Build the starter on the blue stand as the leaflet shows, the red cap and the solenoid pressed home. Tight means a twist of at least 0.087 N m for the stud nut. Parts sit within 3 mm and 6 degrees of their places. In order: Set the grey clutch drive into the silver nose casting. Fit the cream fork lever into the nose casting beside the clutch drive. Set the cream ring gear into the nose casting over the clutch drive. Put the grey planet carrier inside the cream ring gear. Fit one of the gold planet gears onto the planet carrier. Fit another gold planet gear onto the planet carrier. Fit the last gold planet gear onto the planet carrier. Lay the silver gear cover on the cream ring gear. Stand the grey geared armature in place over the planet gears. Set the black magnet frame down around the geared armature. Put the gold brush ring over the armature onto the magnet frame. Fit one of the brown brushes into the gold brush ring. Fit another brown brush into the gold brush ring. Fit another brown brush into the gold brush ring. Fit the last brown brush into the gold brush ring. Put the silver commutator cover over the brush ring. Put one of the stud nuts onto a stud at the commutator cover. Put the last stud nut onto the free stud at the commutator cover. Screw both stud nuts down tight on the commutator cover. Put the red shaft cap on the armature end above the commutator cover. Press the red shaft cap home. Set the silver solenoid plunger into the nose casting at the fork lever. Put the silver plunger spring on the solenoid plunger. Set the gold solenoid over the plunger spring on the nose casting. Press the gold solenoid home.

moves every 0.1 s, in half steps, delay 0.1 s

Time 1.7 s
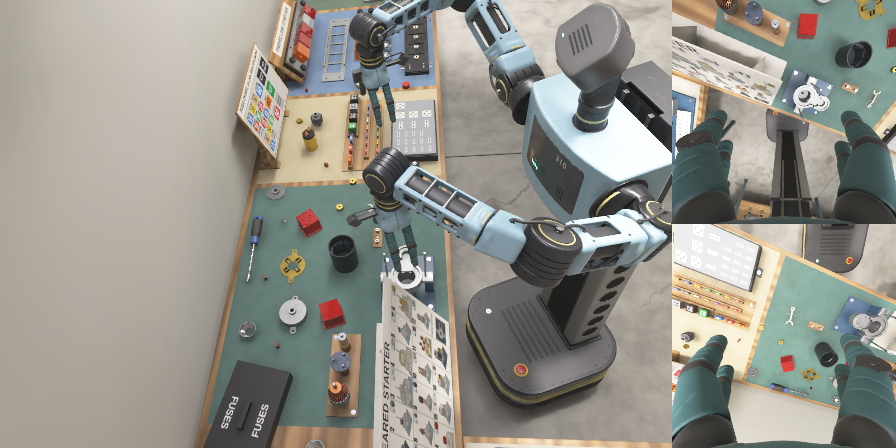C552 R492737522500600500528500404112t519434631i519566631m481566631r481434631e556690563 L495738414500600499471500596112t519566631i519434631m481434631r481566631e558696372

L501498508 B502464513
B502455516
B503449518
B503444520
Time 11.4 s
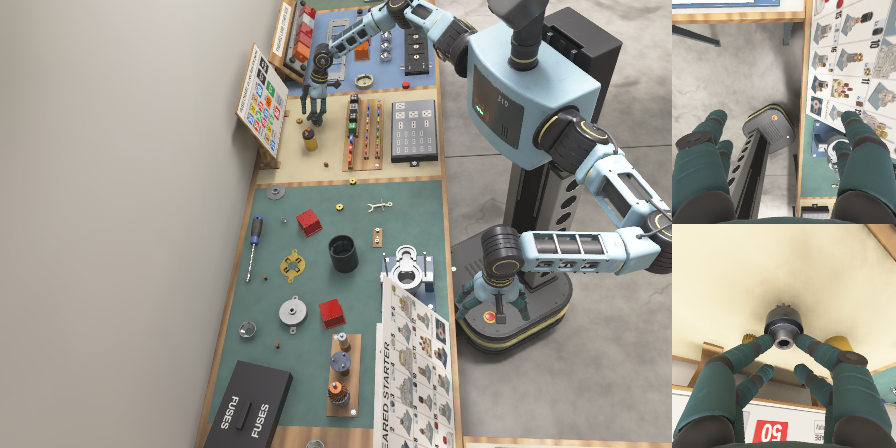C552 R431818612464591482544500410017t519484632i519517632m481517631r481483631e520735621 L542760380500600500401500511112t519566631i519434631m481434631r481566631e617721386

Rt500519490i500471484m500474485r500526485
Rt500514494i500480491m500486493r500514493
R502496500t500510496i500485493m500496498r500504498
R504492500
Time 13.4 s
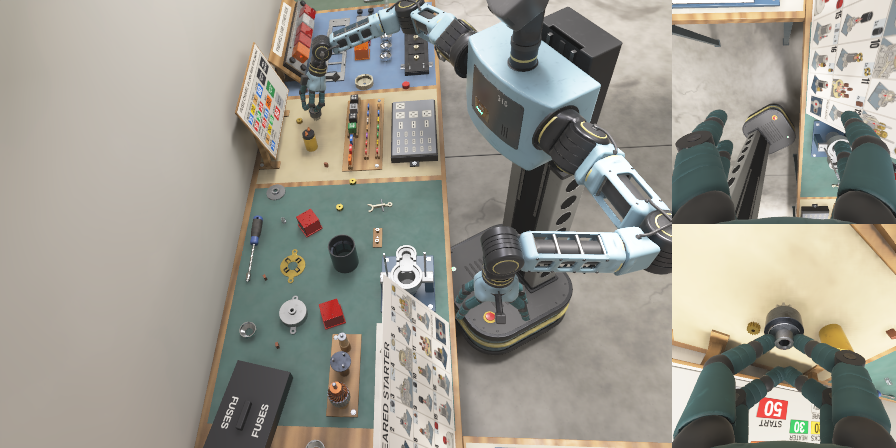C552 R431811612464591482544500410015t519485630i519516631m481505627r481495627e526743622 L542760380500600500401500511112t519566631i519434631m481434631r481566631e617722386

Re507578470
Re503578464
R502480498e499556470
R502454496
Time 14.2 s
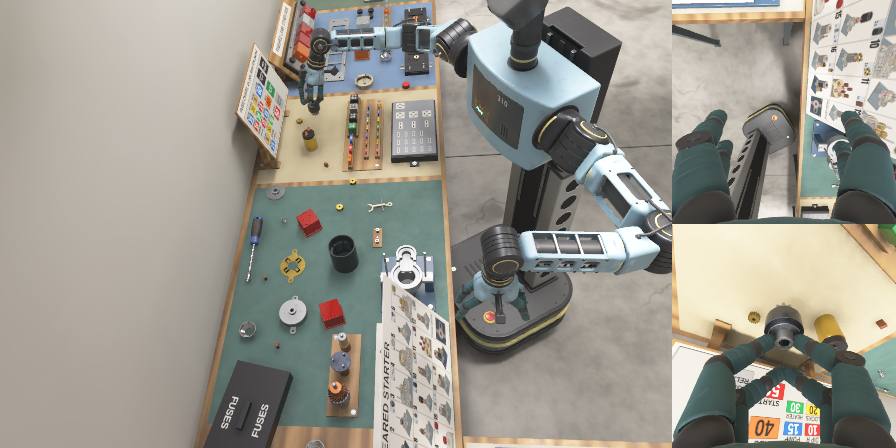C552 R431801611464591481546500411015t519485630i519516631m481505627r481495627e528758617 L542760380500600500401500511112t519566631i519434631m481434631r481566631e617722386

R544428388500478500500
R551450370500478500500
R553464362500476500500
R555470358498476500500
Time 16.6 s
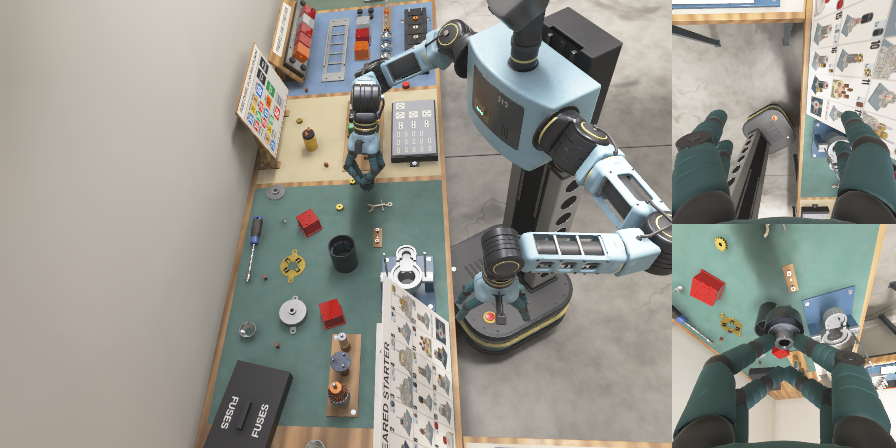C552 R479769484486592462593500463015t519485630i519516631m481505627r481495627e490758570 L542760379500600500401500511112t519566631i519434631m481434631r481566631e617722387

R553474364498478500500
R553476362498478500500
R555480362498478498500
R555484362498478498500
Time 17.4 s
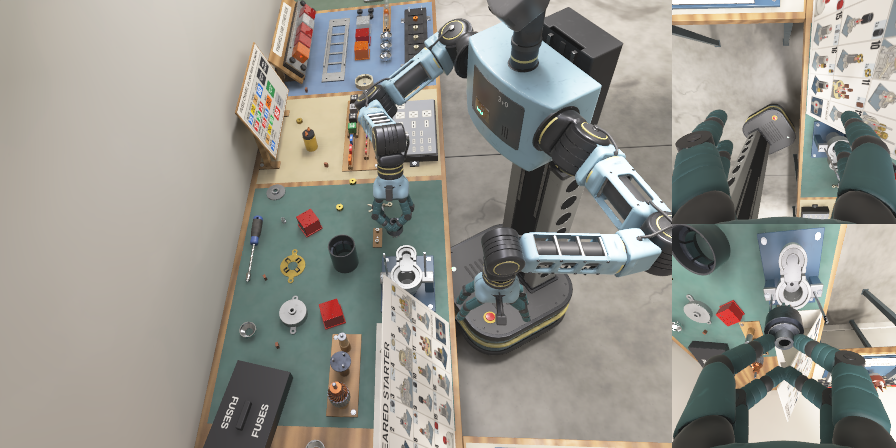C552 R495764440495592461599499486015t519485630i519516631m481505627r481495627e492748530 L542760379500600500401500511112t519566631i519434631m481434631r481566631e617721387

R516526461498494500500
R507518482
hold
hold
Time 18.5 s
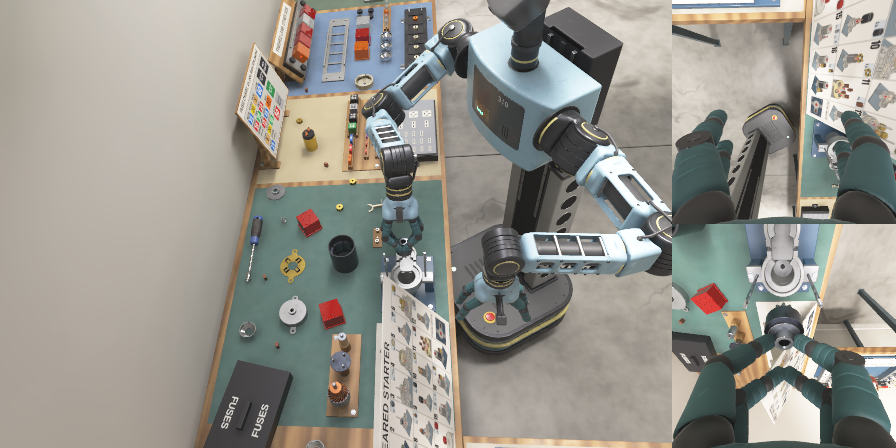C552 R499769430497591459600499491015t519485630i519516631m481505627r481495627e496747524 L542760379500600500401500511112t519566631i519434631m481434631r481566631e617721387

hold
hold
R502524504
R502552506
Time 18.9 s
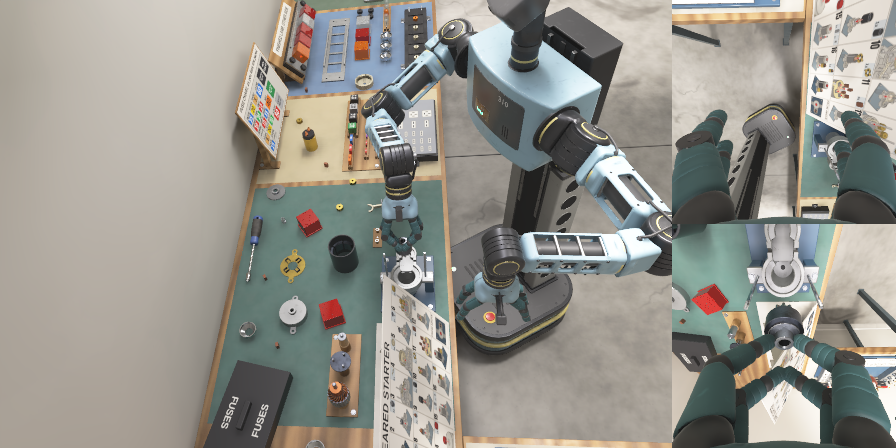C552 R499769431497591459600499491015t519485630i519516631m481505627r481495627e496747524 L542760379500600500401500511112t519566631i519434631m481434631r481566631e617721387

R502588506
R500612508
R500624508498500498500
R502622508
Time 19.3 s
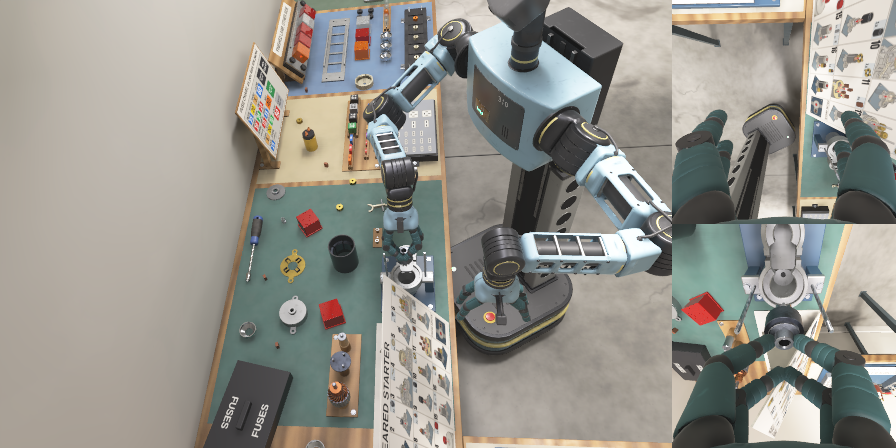C552 R499783431497591459600499491015t519485630i519516631m481505627r481495627e496753527 L542760379500600500401500511112t519566631i519434631m481434631r481566631e617721387

R502602506
R504578506500498500500
R502546506
hold
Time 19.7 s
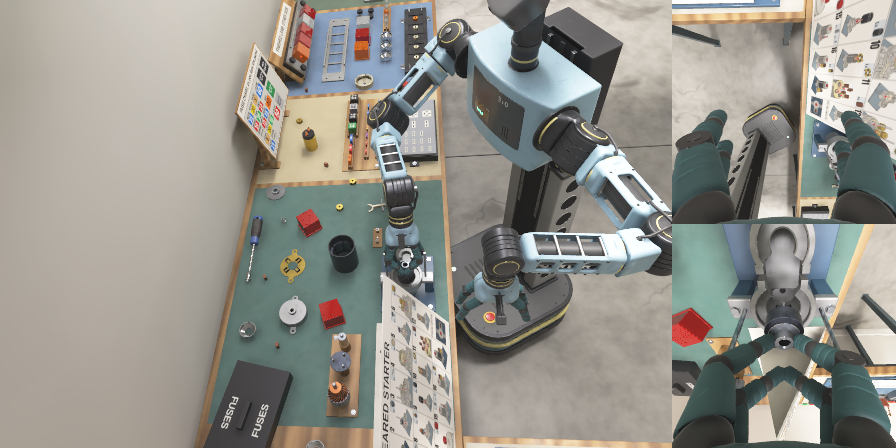C552 R499800432498591459600498492015t519485630i519516631m481505627r481495627e499761530 L542760379500600500401500511112t519566631i519434631m481434631r481566631e617721387

R500506504
hold
hold
hold
R502498502
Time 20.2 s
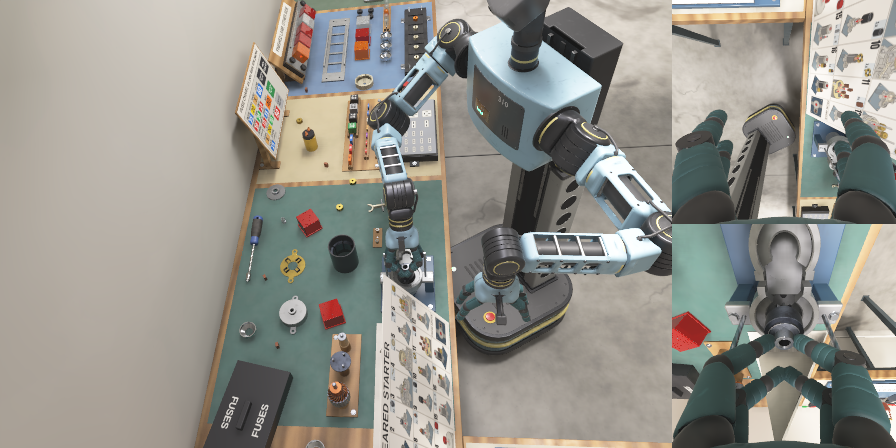C552 R499801432498591459600498492015t519485630i519516631m481505627r481495627e499761531 L542760379500600500401500511112t519566631i519434631m481434631r481566631e617721387

R502502500
R502506500
R502510500
R502510502
R502512502
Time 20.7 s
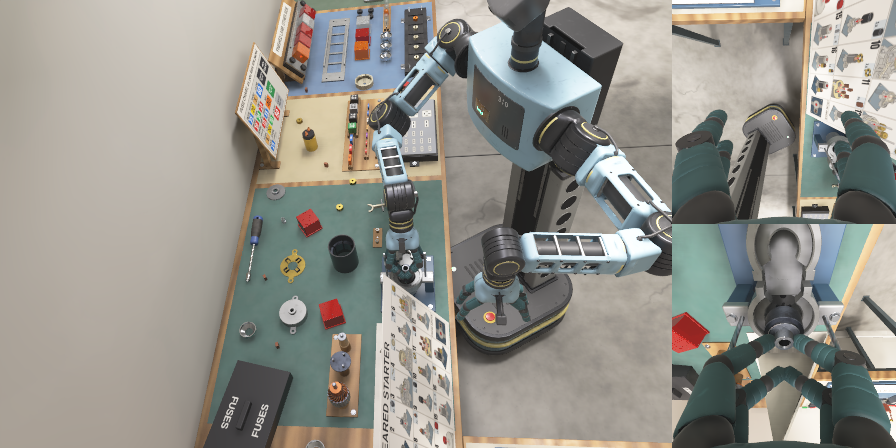C552 R499802431498591459600498492015t519485630i519516631m481505627r481495627e499761530 L542760379500600500401500511112t519566631i519434631m481434631r481566631e617721387

R502512502
R502512502
R502510504
R502510504
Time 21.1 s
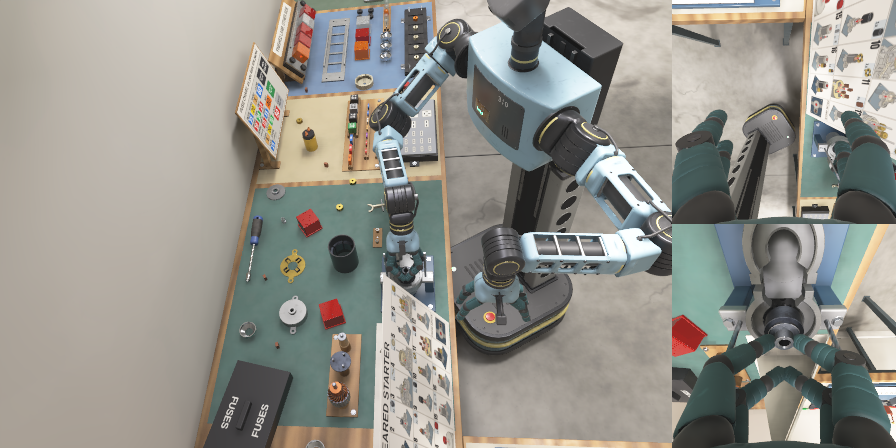C552 R499805431498591459600498492015t519485630i519516631m481505627r481495627e500762530 L542760379500600500401500511112t519566631i519434631m481434631r481566631e617721387

R502510504
R502512504
R502512502
R500512502
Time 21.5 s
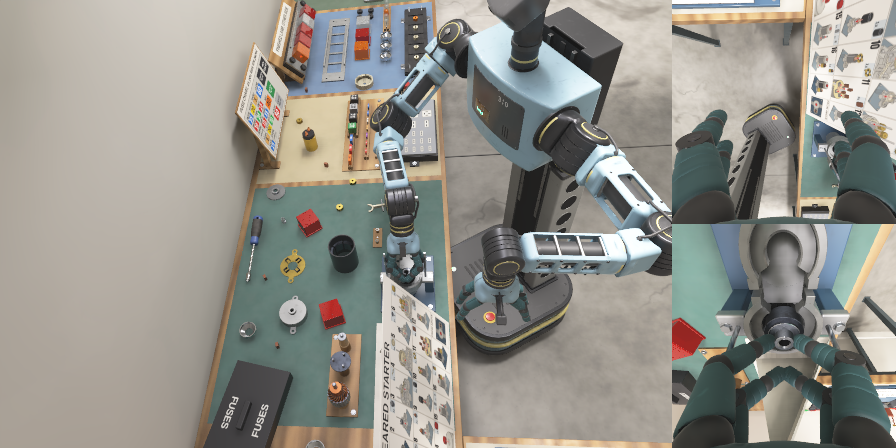C552 R499807431498591459600498492015t519485630i519516631m481505627r481495627e500763530 L542760379500600500401500511112t519566631i519434631m481434631r481566631e617721387

R500510502
R500510504
R502510504
R502512504
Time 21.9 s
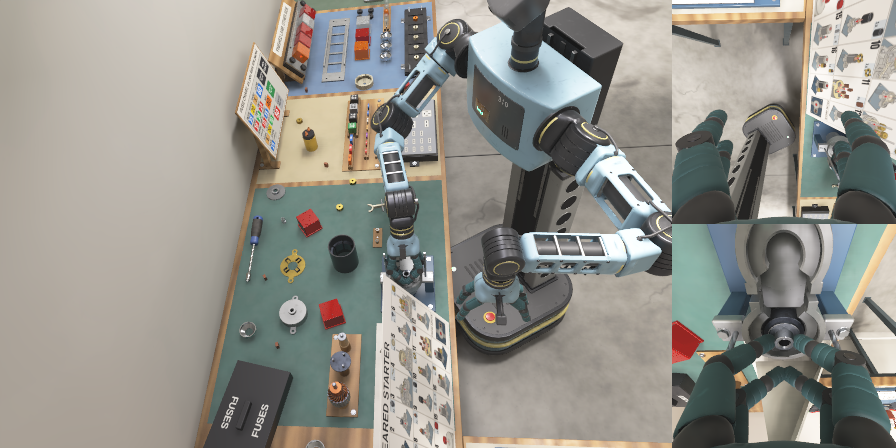C552 R499809431498591459600498492015t519485630i519516631m481505627r481495627e501764530 L542760379500600500401500511112t519566631i519434631m481434631r481566631e617721387

R502512504
R502512504
R502508504
hold
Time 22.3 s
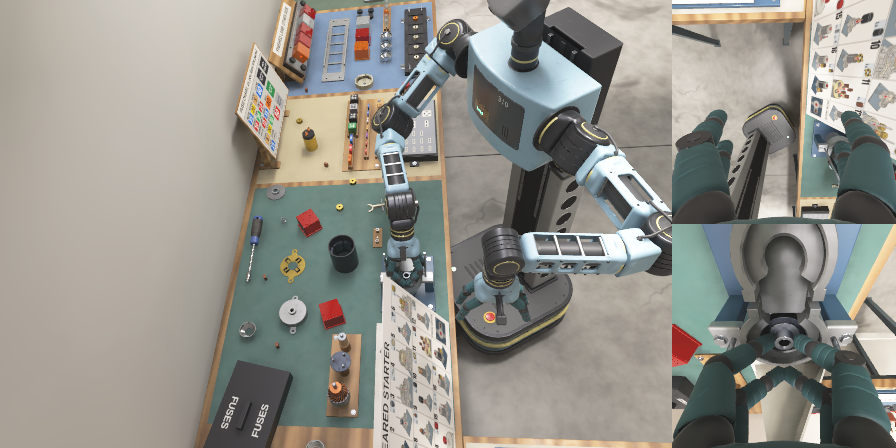C552 R499811431498591459600498492015t519485630i519516631m481505627r481495627e501764531 L542760379500600500401500511112t519566631i519434631m481434631r481566631e617721387

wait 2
R500500502500502500500
R500498502
R500502502
R500504502
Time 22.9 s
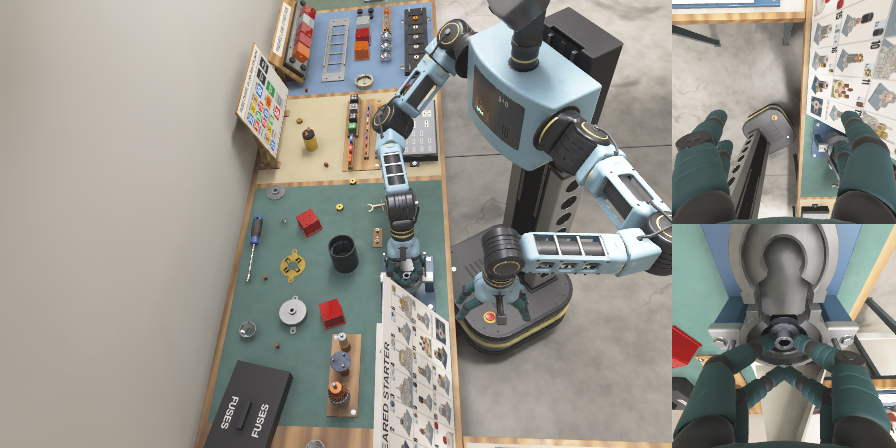C552 R499812431498591459600498492015t519485630i519516631m481505627r481495627e501765531 L542760379500600500401500511112t519566631i519434631m481434631r481566631e617721387

hold
hold
R500498502
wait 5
Rm500481487r500519487
Rm500482487r500518487
Rt499521490
Rt499518492i500471484m500486491r500514491
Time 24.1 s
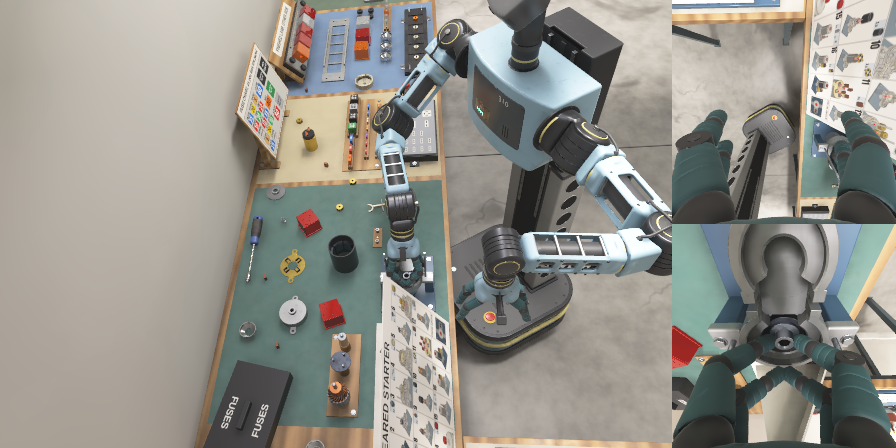C552 R499812431498591459600498491015t519485630i519516631m481505626r481495626e501765531 L542760379500600500401500511112t519566631i519434631m481434631r481566631e617721387

Rt500508497i500484493m500500499r500500499
Rt500498500i500500499m500515504r500485504
Rt500494501i500505500m500519505r500481505
Rt500493501i500506500
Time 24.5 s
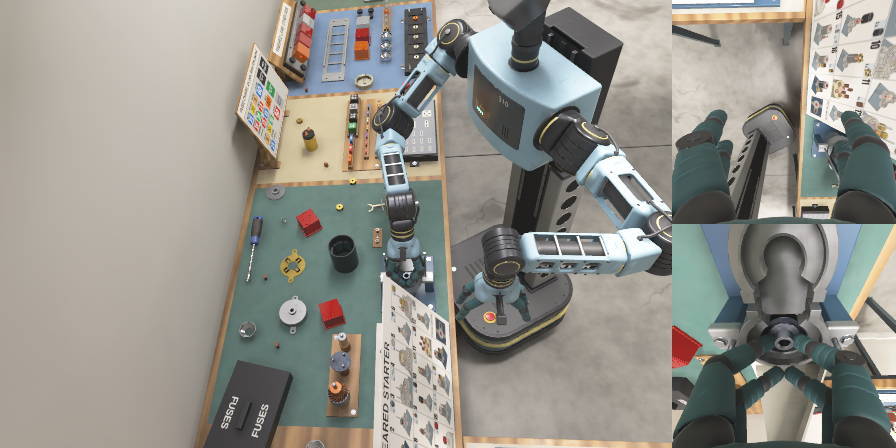C552 R499812431498591459600498491016t519484630i519516630m481511628r481489628e501765531 L542760379500600500401500511112t519566631i519434631m481434631r481566631e617721387

Rt500493502i500507501m500509503r500491503
R500494504t500492502m500503501
R500482502t500492502i500508502m500500501
R500456502t500491502i500510502m500499500
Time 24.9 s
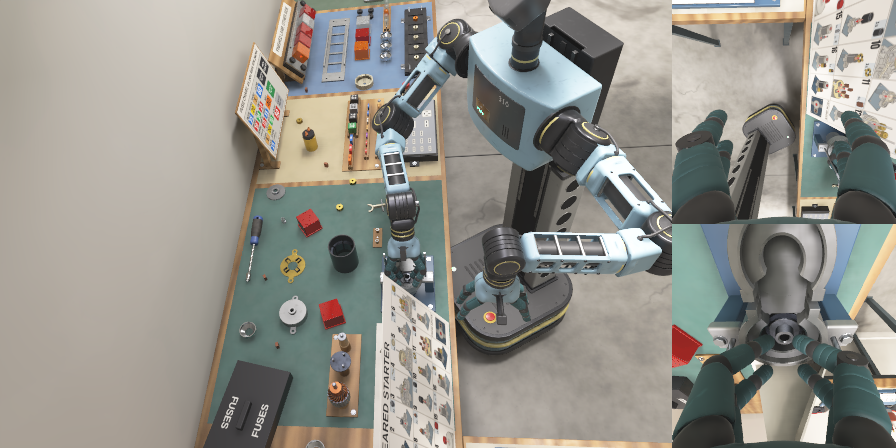C552 R499811431498591459600498491017t519483630i519516630m481523631r481479631e501764531 L542760379500600500401500511112t519566631i519434631m481434631r481566631e617721387

R500428502t500491502i500509502r500499501
R500400502t500496501i500501501r500501500
R502380502t500502500i500497500
R502366502t500504499m500499500
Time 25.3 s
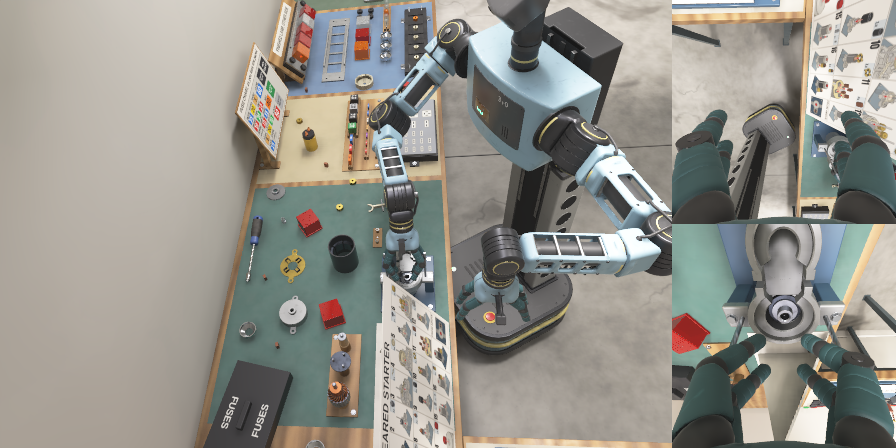C552 R499800431498591459600498491034t519474632i519525632m481522631r481477632e499761530 L542760379500600500401500511112t519566631i519434631m481434631r481566631e617721387

R502362502t500504499i500497499r500501499
R502366502
R502376502r500501500
R502394502t500501500
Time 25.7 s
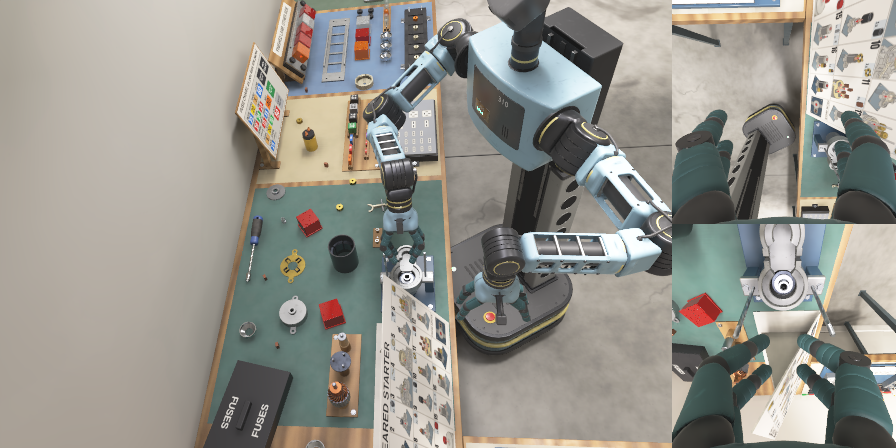C552 R499779431498591459600498491027t519478631i519521631m481522631r481479631e496753527 L542760379500600500401500511112t519566631i519434631m481434631r481566631e617721387

R502416502
R502444502
R502468504
hold
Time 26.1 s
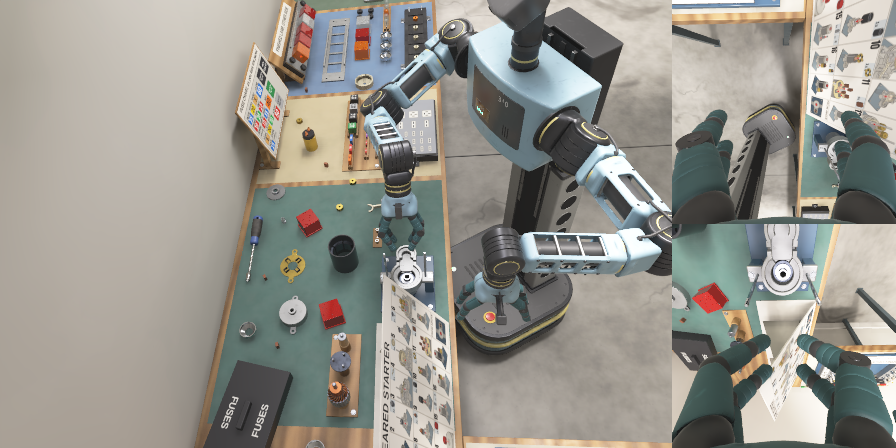C552 R499766431498591459600498491026t519479631i519521631m481522631r481479631e495746524 L542760379500600500401500511112t519566631i519434631m481434631r481566631e617721387

hold
hold
R500500502
B500499499
B497492494
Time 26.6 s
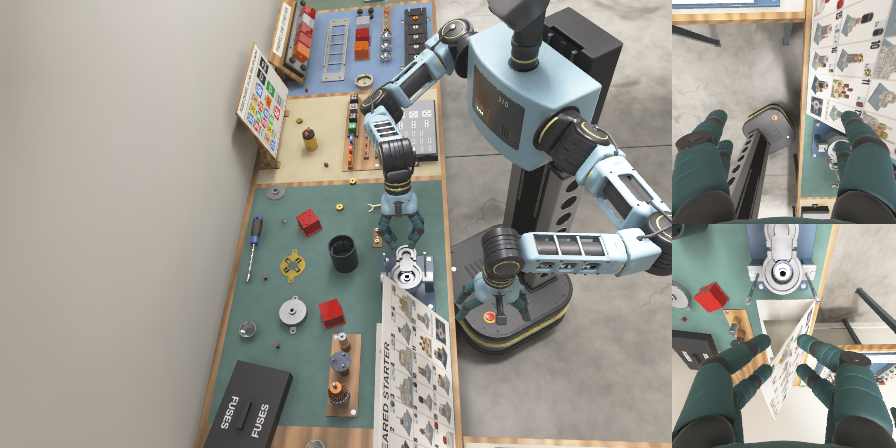C552 R499765431498591459600498491026t519479631i519521631m481522631r481479631e495745524 L542760379500600500401500511112t519566631i519434631m481434631r481566631e617721387

B492480484
B486466474
B481455465
B477447458
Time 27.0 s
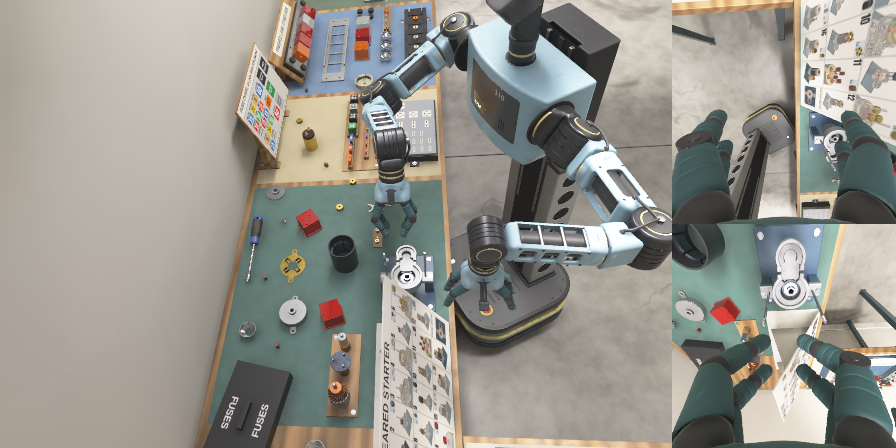C552 R494766445496591460599499486026t519479631i519521631m481522631r481479631e495745536 L535761391500600501401500516112t519566631i519434631m481434631r481566631e611721393

B475442454
B475442454
B476445457
B479452462
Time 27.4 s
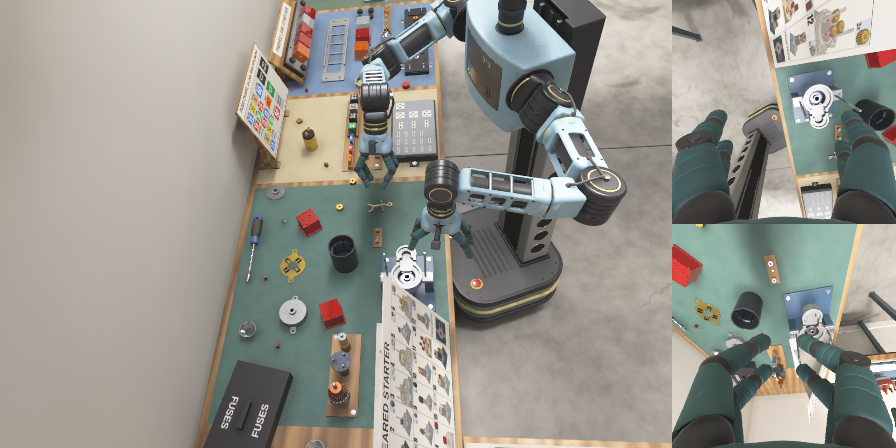C552 R486765485491591460596498474026t519479631i519521631m481522631r481479631e498745572 L519760427500600500404500529112t519566631i519434631m481434631r481566631e596721417

B484461469
B489474479
B495487489
hold
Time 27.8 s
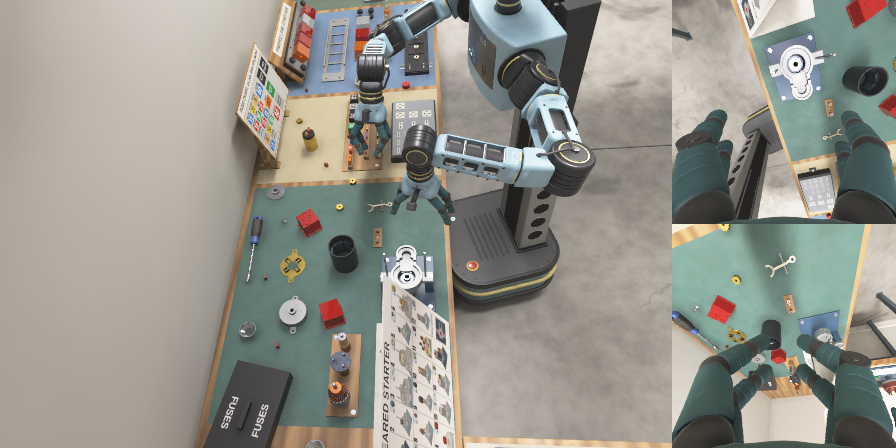C552 R484765511487591460594498466026t519479631i519521631m481521631r481479631e504745600 L512760450500600500407500536112t519566631i519434631m481434631r481566631e586721436

hold
hold
hold
hold
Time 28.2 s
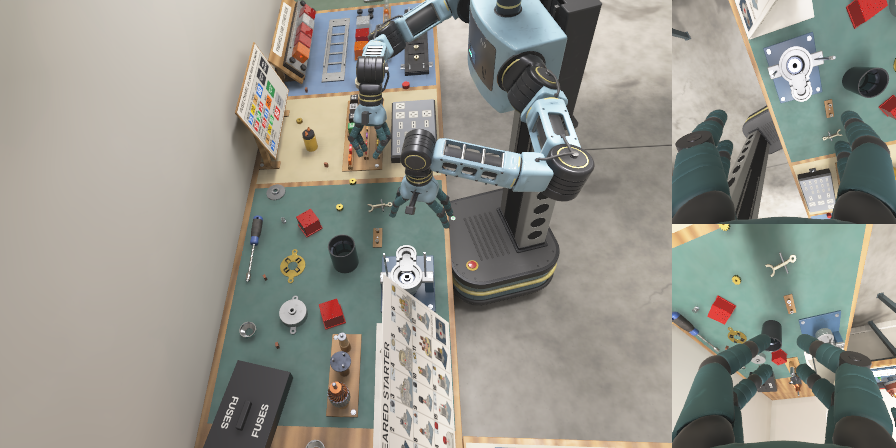C552 R484766508487591461594498466026t519479631i519521631m481522631r481479631e504745600 L512761447500600501407500536112t519566631i519434631m481434631r481566631e586721435

hold
hold
hold
hold
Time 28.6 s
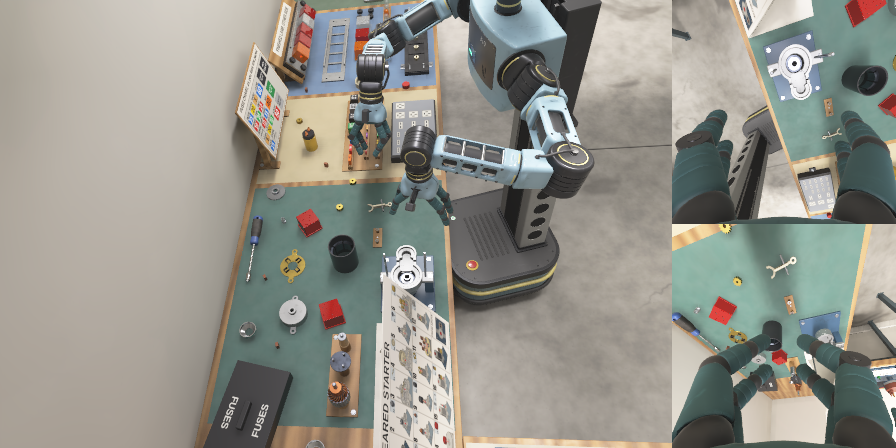C552 R484765509487591461594498466026t519479631i519521631m481521631r481479631e504745600 L512760448500600500407500536112t519566631i519434631m481434631r481566631e586721436

hold
hold
R502498526502492500500 L495510522500508500500t500490500i500510500m500510500r500490500
R501496551504484499500 L486526538502518500500t500488500i500512500m500512500r500488500
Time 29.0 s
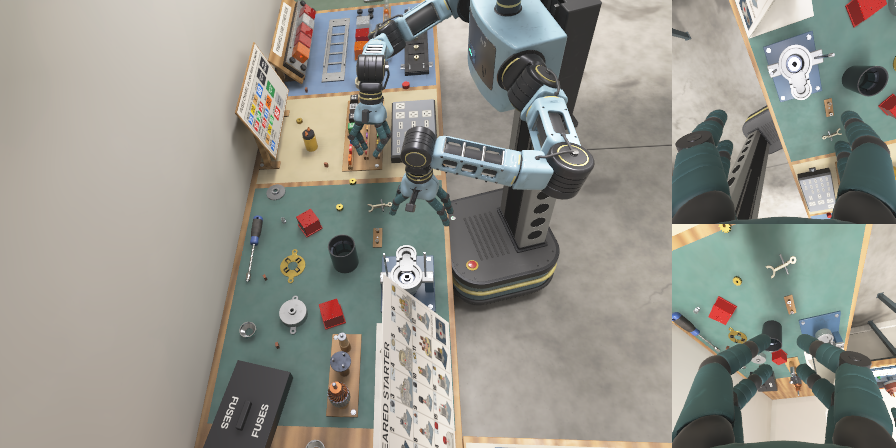C552 R484765509487591461594498466026t519479631i519521631m481521631r481479631e504745600 L512760448500600500407500536112t519566631i519434631m481434631r481566631e586721436

R499494586508474498500 L475546563503530497500t500489500i500512500m500512500r500488500
R499494611512466497500 L470558583505538497500t500489500i500511500m500511500r500489500
R497494630514460497500 L465568596505544497500t500489500i500511500m500511500r500489500
R499494640516456498500e490496599 L462572603507548496500t500489500i500511500m500511500r500489500
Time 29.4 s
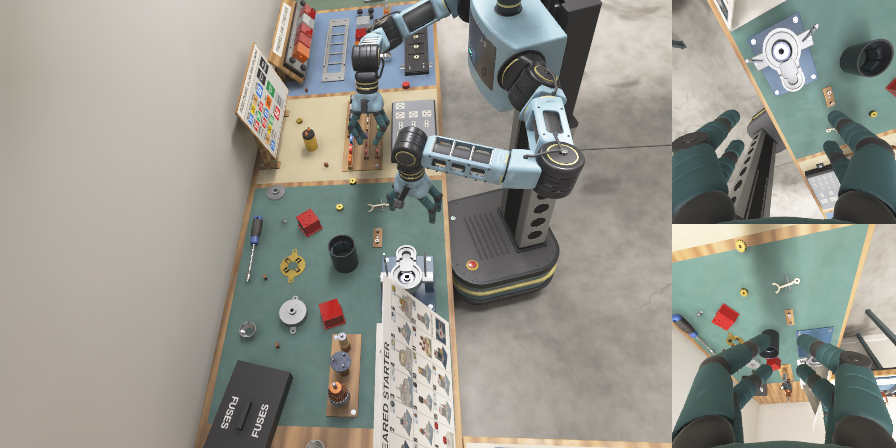C552 R484765522493593463598499479026t519479631i519521631m481521631r481479631e503746608 L508767457502600502414501551086t519551631i519448631m481448631r481552631e582720436

R500492644516454498500e492482609 L461576607507550496500t500489500i500511500m500511500r500489500
R500492644516454500500e494462618 L459578610507550496500t500489500i500511500m500511500r500489500
R500492646516454500500e502460615 L459578610507550496500t500489500i500511500m500511500r500489500
R498492646516454500500e510456615 L459578610507550496500t500488500i500511500m500511500r500489500
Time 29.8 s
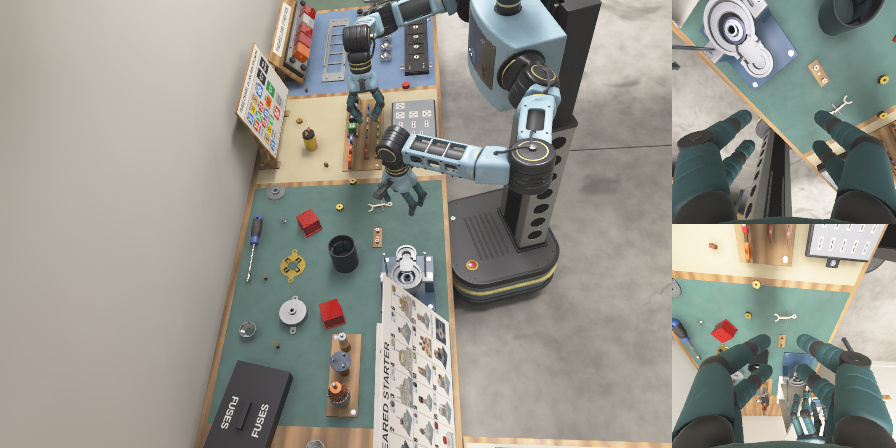C552 R483764544501595470600500503026t519479631i519521631m481521631r481479631e501745625 L502780474506600504430501572060t519537631i519461632m481461632r481539632e569718438

R500492646517454502500e517450611 L459576608505552497500t500488500i500512500m500512500r500488500
R500490646517454502500e525450609 L459578610505552497500t500487500i500512500m500512500r500488500e390508558
R500492646515454503500e534458603 L457578610505552495500t500494500i500512500m500512500r500488500e390518568
R500492646515454503500e542458601 L457578608505550495500t500495499i500506499m500506499r500494499e392526576
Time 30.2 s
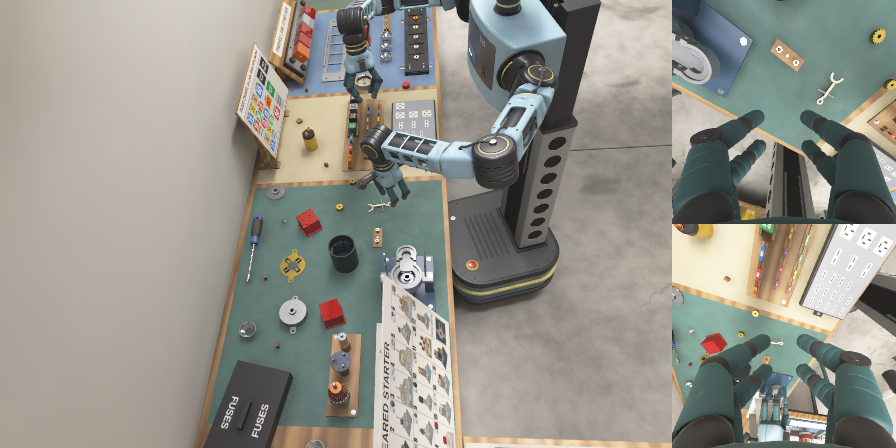C552 R483763566506598479596500527026t519479631i519521631m481521631r481479631e503737643 L495792491511599505453501588032t519522632i519474632m481474632r481526632e553719445

R500492646515454505500e548464596 L459582606503550495500e400536582
R502492645516454507500 L461586599503550495500t500491498i500510497m500510497r500490497
R502492645514454507500 L471592580503546497500t500499500i500501500m500501500r500499500
R502492645514454507500 L480594558503538497500t500492497i500515495m500515495r500485495
